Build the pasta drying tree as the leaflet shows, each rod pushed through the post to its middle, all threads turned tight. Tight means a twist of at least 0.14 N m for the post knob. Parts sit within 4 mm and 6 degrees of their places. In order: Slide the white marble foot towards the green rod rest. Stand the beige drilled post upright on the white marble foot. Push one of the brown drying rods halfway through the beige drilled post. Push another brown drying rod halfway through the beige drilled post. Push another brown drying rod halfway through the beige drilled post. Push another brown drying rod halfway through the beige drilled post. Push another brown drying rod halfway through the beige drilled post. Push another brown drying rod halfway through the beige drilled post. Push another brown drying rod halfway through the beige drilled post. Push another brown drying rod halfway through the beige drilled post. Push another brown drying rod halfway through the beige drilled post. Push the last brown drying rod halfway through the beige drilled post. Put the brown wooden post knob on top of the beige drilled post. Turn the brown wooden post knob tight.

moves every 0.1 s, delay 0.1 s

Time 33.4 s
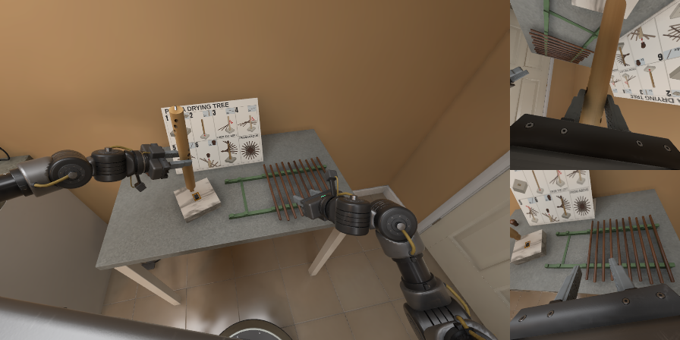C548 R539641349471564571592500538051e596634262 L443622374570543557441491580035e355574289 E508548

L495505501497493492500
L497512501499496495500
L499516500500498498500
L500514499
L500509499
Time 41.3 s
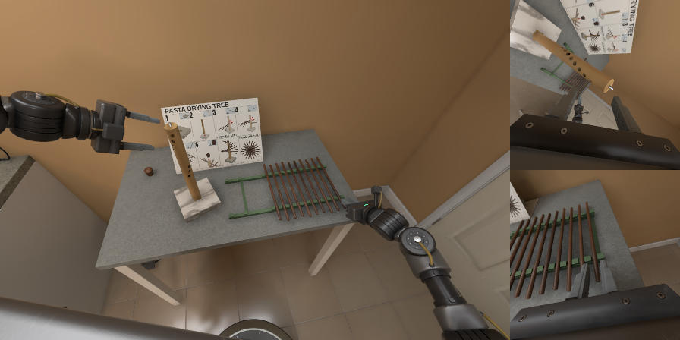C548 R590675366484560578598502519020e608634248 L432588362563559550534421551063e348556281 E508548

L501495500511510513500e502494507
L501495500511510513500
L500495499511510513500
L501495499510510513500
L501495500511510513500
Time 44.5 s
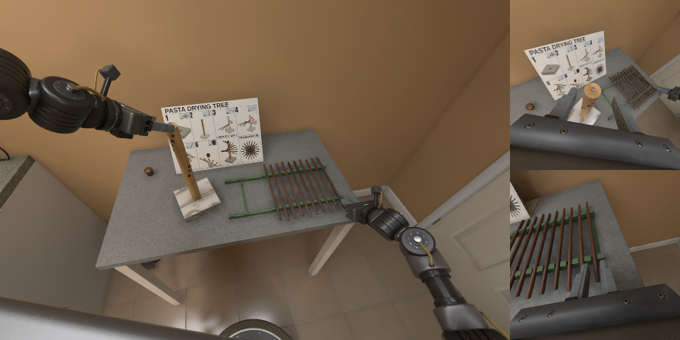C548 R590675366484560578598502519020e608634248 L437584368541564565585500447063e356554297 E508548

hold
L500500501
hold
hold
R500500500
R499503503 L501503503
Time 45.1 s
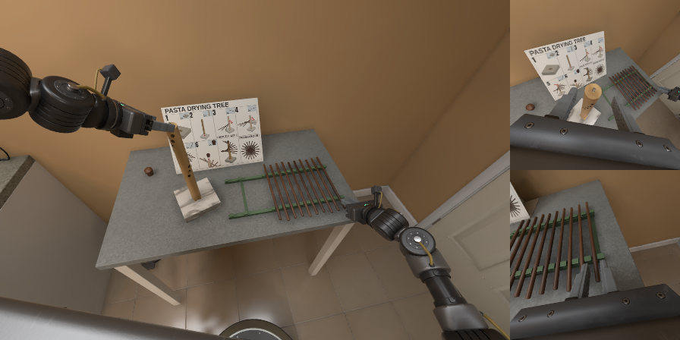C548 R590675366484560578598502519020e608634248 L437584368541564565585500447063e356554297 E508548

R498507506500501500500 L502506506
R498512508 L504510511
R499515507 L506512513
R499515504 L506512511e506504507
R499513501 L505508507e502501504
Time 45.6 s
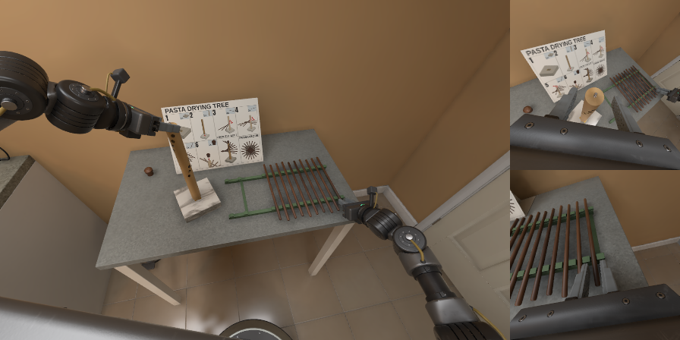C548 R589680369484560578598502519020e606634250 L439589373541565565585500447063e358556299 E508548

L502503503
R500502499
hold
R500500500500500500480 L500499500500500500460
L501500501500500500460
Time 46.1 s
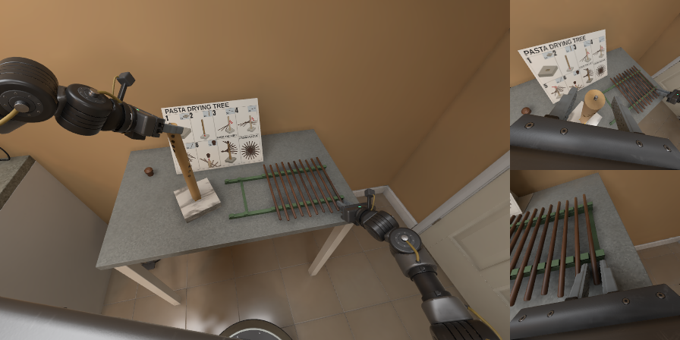C548 R589683369484560578598502519020e605635251 L440591374541564565585500447063e359557300 E508548

L501500500500500500460
L500500499500500500460
L500499499500500500460
L500499500
hold
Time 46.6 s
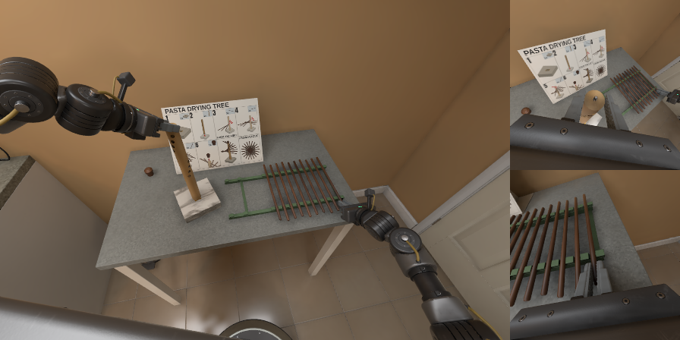C548 R589683369484560578598502519008e605635251 L440591374541564565585500447035e359557300 E508548

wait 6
L500499499
hold
L500498499
hold
hold
hold
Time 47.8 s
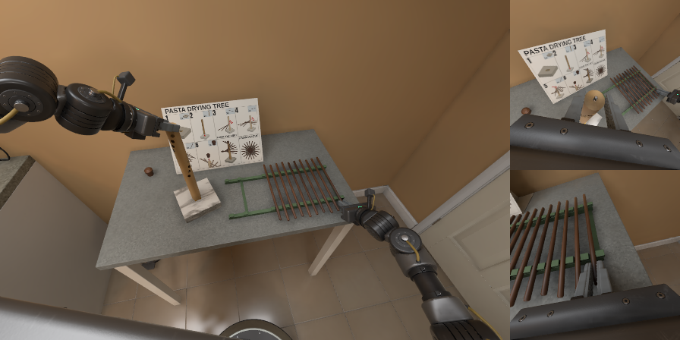C548 R589683369484560578598502519008e605635251 L440590374541565565585500447035e359557300 E508548

R500496500
R500491499
R497484497
R492479494499499501500e502502494
R482477487499498503500
R471478481499497504500
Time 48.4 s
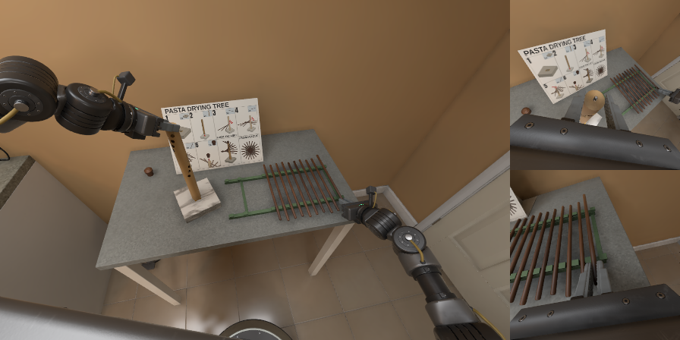C548 R588677368484561578598502519008e606634250 L440590374541565565585500447035e359556300 E508548

R462480474498497505500 L500499499
R456483470497496507500
R453485469498495507500
R452485469498495507500e489507484
R453485468498495507500e487508486
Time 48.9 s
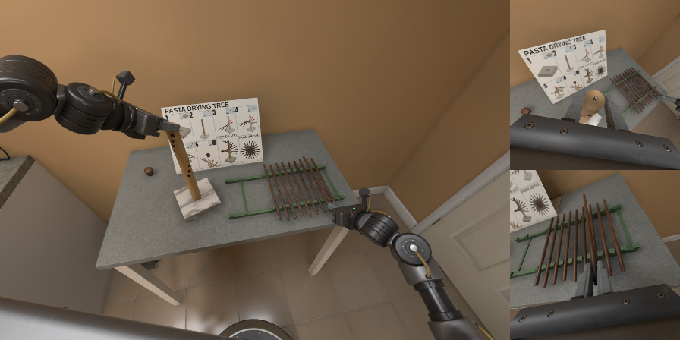C548 R568667355474561575596512524008e604637242 L440590374541564565585500447035e359556301 E508548

R454484469497496507500e488507488
R453484468497495507500e488506490
R453484469498495507500
R453485469498495507500
R453484468497496507500
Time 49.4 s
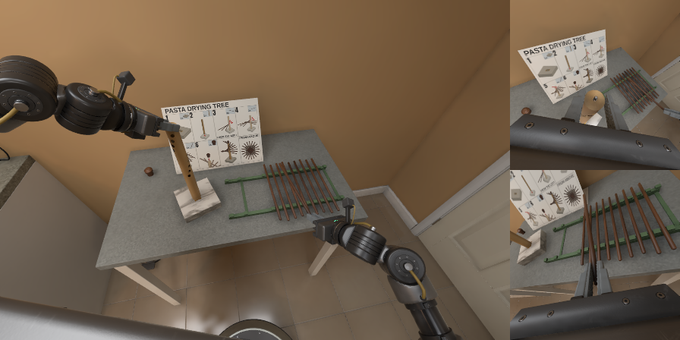C548 R544659339461560569592524531008e597641235 L440590374541565565585500447035e359557301 E508548

R453484468497496507500
R453484468498495507500
R453484468498495507500
R454484468498495506500
R454484468497495506500
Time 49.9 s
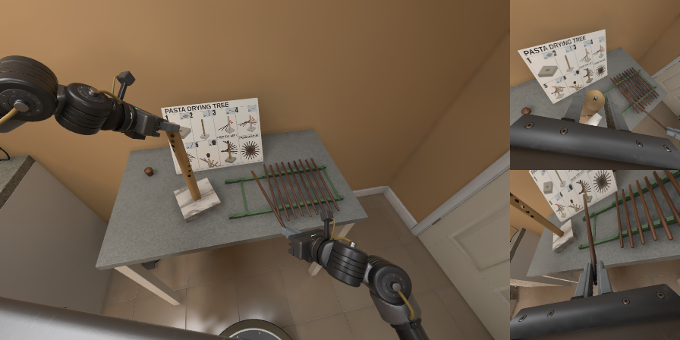C548 R520650322449558563586537536008e589644231 L440590374541565565585500447035e359557300 E508548

R454484468497496507500e469506490
R454483468498496507500e463506485
R454484469498495507500e461505482
R455486473498495506500e459502481
R459489481498497506500e456500479
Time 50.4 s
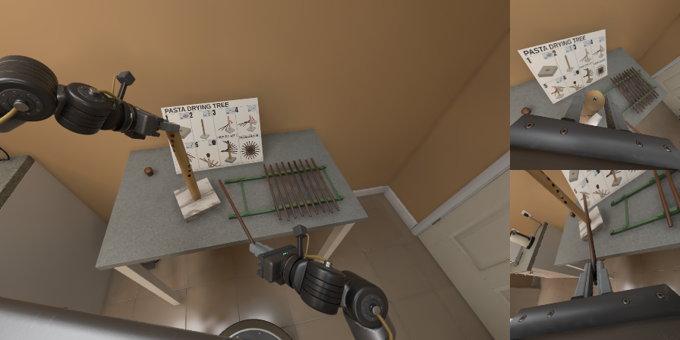C548 R496642306437554556578548541008e572647226 L440590374541565565585500447035e359556300 E508548

R465494494499498504500e458498484
R472500507499498503500e463497494
R479503516e472497504
R486504519e482498509
R492502515e490500509
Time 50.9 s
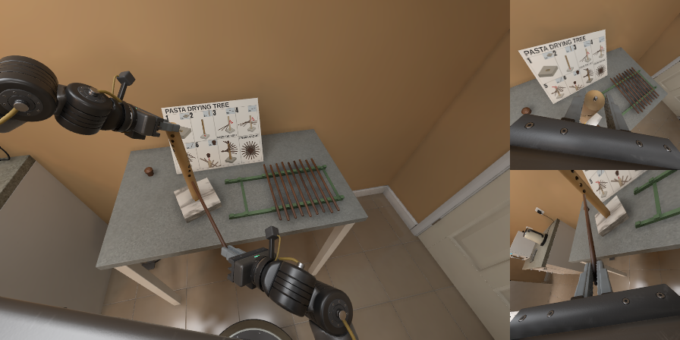C548 R479640305431551552573554543008e552646221 L440590374541564565585500447035e359557301 E508548

R496500508e494500506
R499499503e498500502
hold
hold
hold
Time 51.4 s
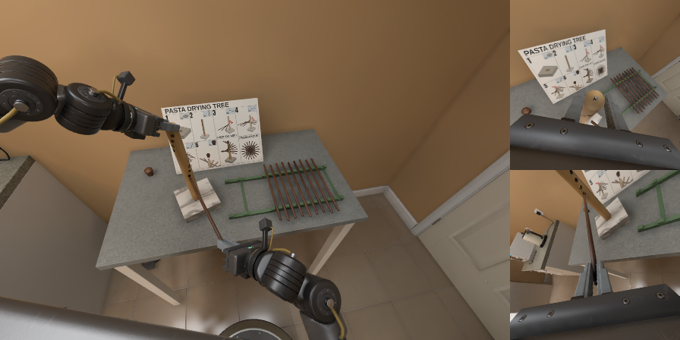C548 R476641309431551552573554543008e549646224 L440590374541565565585500447035e359557301 E508548

R500500502
R499499504
R497499506
R496499507
R496499507
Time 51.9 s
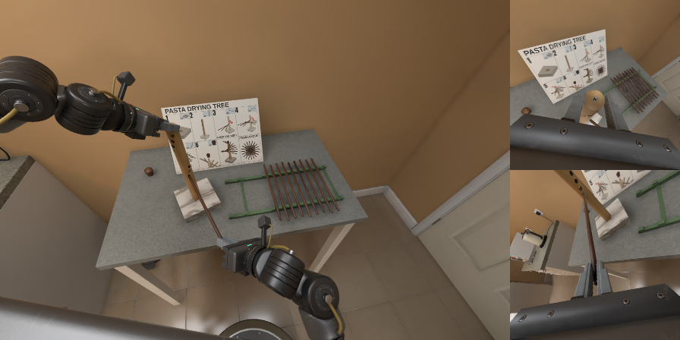C548 R476641311431551552573554543008e549646226 L440590374541565565585500447035e359557300 E508548

R497499505
R499500502
hold
hold
hold
hold
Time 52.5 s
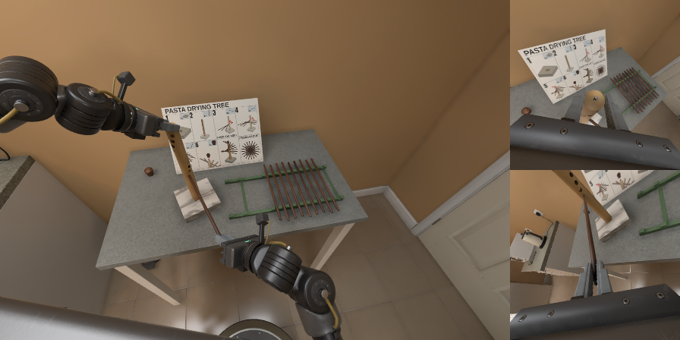C548 R474640313431551552573554543008e548646228 L440590374541565565585500447035e359557301 E508548

R499500503e501501503
R497500506e504501509
R494499510e506501517
R491499515e502499520
R487500522e498498526
R484500527e503496535
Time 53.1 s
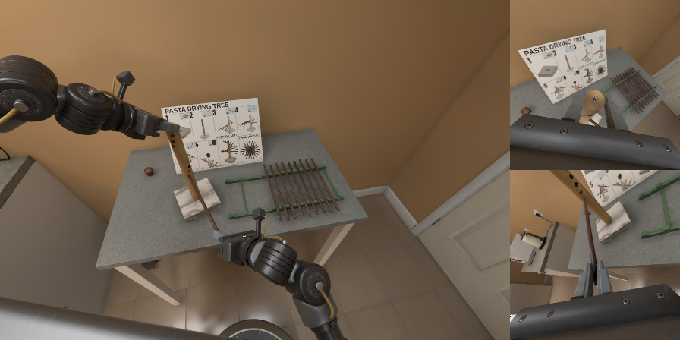C548 R472640317432551552573554543008e549646234 L440590374541565565585500447035e359557301 E508548

R482500531e508494545
R481499534e510490551
R480499536e507487553
R480499536e505483552
R480499534e504480549
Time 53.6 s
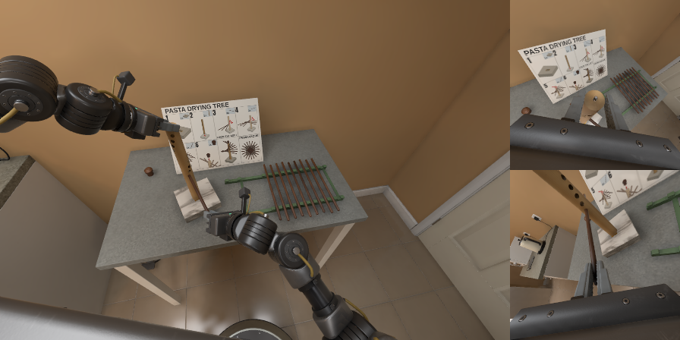C548 R462640333432551552573554543009e552641257 L440590374540565565585500447035e359556300 E508548

R482499530e499481539
R487499522
R492499514
R497499506
R500499502500501500515
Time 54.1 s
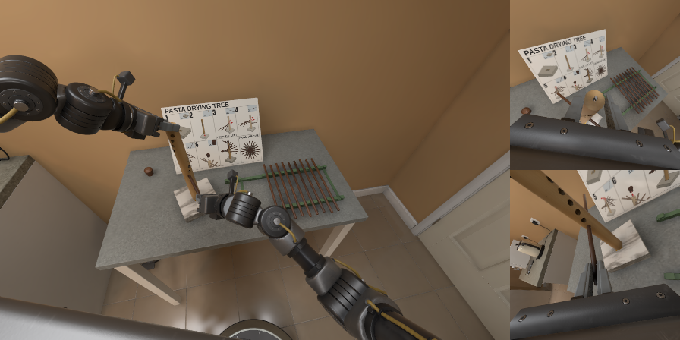C548 R454640347431551552572554543008e551633273 L440590374540565565585500447035e359556300 E508548

hold
hold
R501500500
hold
hold
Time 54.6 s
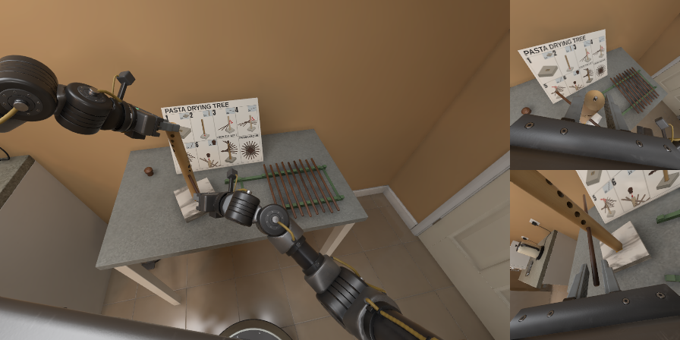C548 R454640348432551552573554542023e550633274 L440590374541565565585500447035e359556301 E508548

hold
R503497497
R508494494
R515490489
R523486485
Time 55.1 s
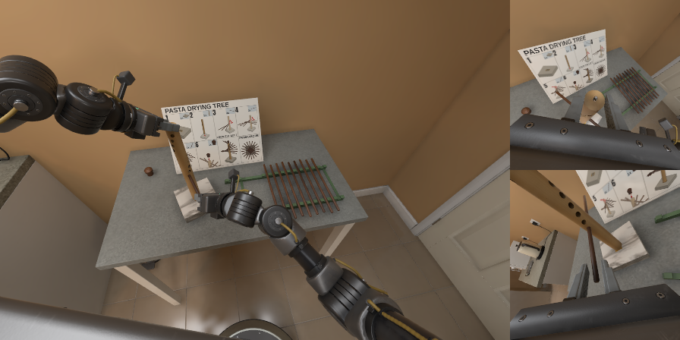C548 R456639346432551553573554542023e551634273 L440590374541565565585500447035e359556300 E508548

R533487485501501499500
R540492489501501497500e522507490
R547501496501502496500e527506491
R551509504502503495497e532504492
R554514508502504494500e537503493
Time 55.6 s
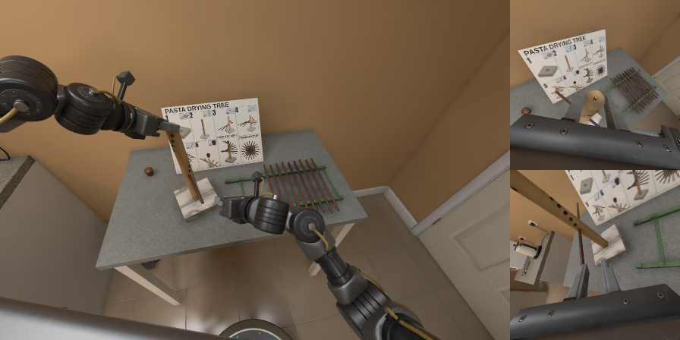C548 R475635341435553555576550541023e562637269 L440590374541565565585500447035e359556301 E508548

R555516510502505493500e538502492
R556517510502505493500e538501491
R555516510502504494500e537499489
R556516510503504494500e537498487
R555516510503504494500e535497486
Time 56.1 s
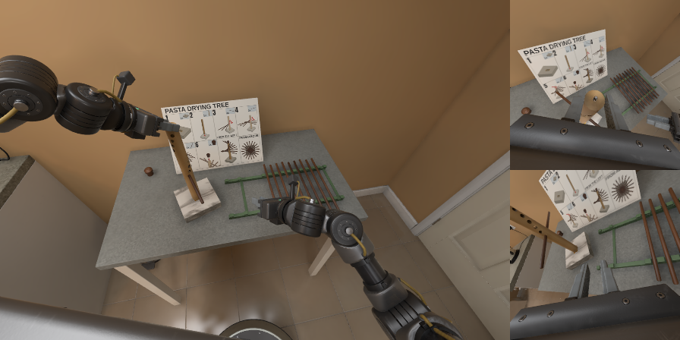C548 R504644346446557562584539537020e581638264 L440590374541565565585500447035e359557301 E508548

R556516510502505493500
R556516510502505493500
R555516510503504494500
R555516510503505494500
R556515510503505494500e525494484
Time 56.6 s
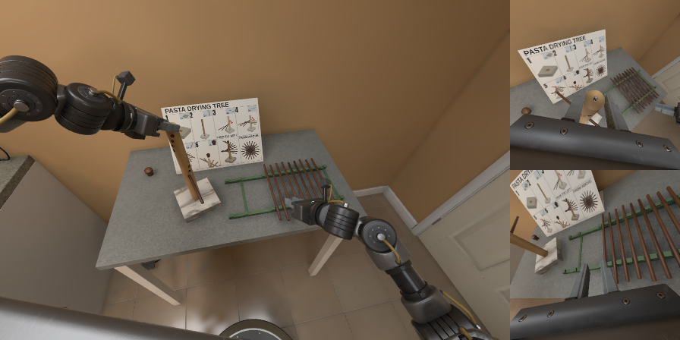C548 R532652352458559569591528532020e599635257 L440590374541565565585500447035e359556300 E508548

R555515509502505494500e523494485
R555516510502504494500e522493487
R555516510503504493500
R555516509503505493500
R555515509503505494500
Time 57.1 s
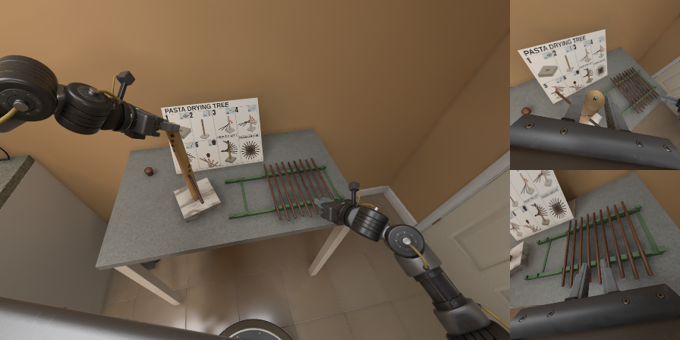C548 R561660357470560574595516526020e611632249 L440590374541565565585500447035e359556300 E508548

R551517510502504494500
R543519510502504495500
R531521510501503496500
R518521508501502497500
R507516507
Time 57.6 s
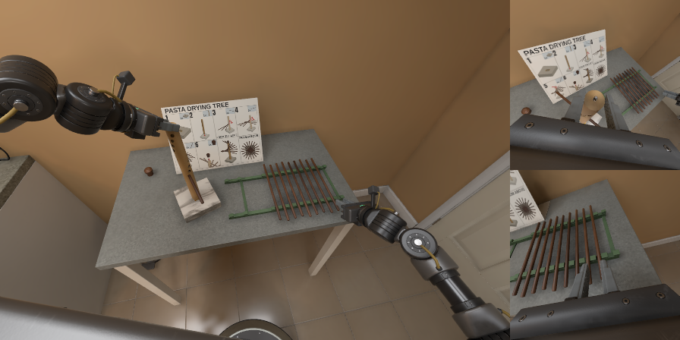C548 R582669361480560577598507520020e617628247 L440590374540565565585500447035e359556301 E508548

R501512504
hold
hold
hold
R500500500
hold
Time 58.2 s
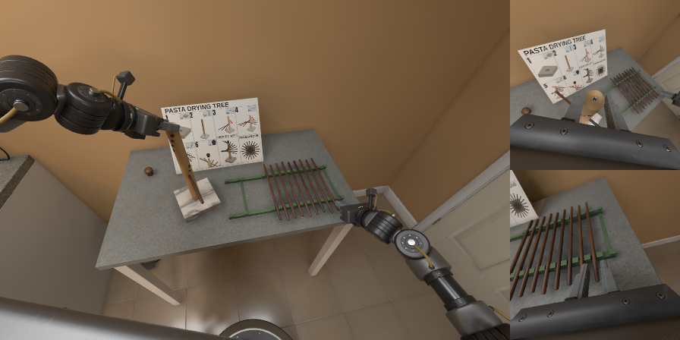C548 R583674364481560578598506519020e616629248 L440590374541565565585500447035e359556301 E508548

R499502502
R498504504
R497509506
R497513507e488506506
R498516505500501500500e488506504
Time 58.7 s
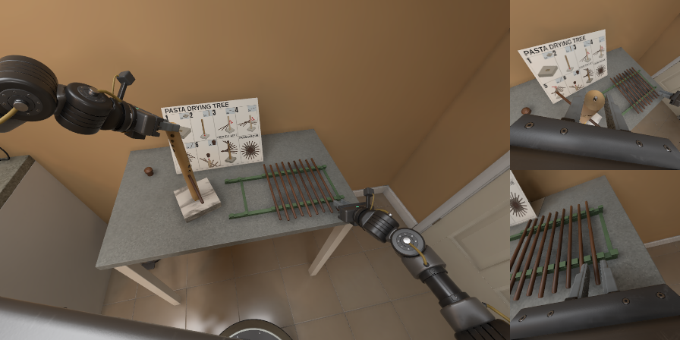C548 R582677366481560578598506519020e614630250 L440590374541565565585500447035e359556301 E508548

R498515502
R499510500
R500505499
hold
hold
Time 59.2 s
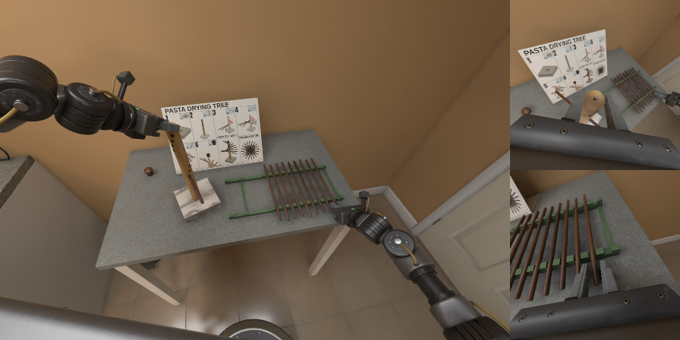C548 R582683367482560578598506519020e610632251 L440590374541565565585500447035e359556301 E508548

R500499500500500500479
hold
hold
R500500499
hold
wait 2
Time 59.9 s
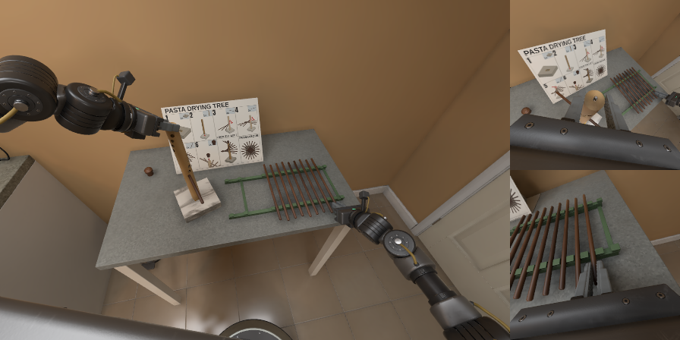C548 R582682367482560578598506519008e610632251 L440590374541565565585500447035e359556300 E508548

hold
R500496500
R499490500
R496482498500499501500
R491476494500498501500
R482474487499495501500
R471473480499493502500
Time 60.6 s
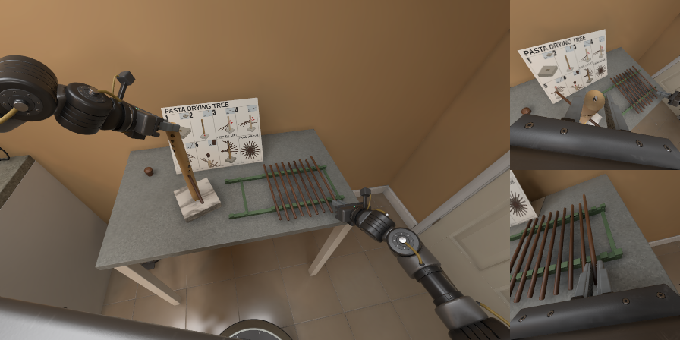C548 R580676366480560578598507520008e613631250 L440590374541565565585500447035e359556300 E508548

R462473474499490503500e504499491
R457475471498489503500
R453475469498488503500
R452476468498488503500
R453476468498488503500
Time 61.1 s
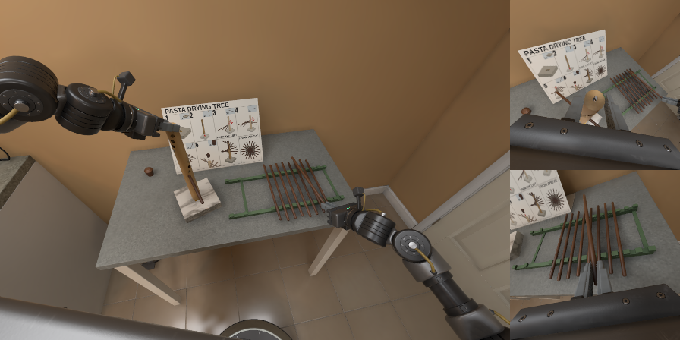C548 R564664354468561573594511533008e615630246 L440590374541565565585500447035e359557301 E508548

R454476468498488503500
R453475468498488504500
R453475468498488504500
R452474468499488503500
R452475468498488503500
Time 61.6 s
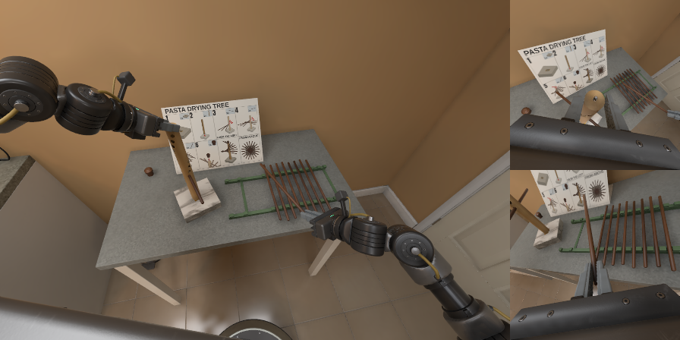C548 R540651338451561563585516551008e615629250 L440590374541565565585500447035e359557300 E508548

R452475468498488503500
R454476469498489503500
R455478472498489503500
R457481478498490503500
R459488489499492502500
